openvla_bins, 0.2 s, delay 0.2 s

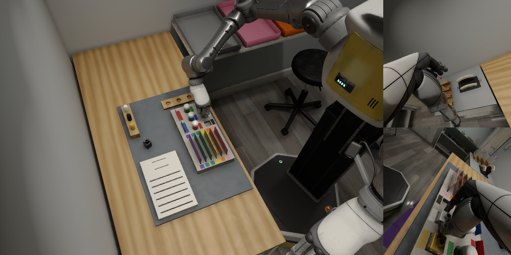R 56 -68 1377, 1 60 80, 32 75 -57, 16, tips 15 27 134, 17 69 136, 7 48 68, -11 46 60. L 231 224 574, 0 57 82, 81 -48 34, 104, tips 9 10 133, 25 -112 135, 7 -113 135, -11 -113 131. Base. Camera 1156, 0 -57 -82

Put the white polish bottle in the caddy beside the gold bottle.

128 125 123 128 128 128 66 127 122 128 128 137 128 128 128 132 128 127 132 128 128 128 128 128 128 255 128 128 128 128 128 128 128 128 128 128 128 128 128 128 128
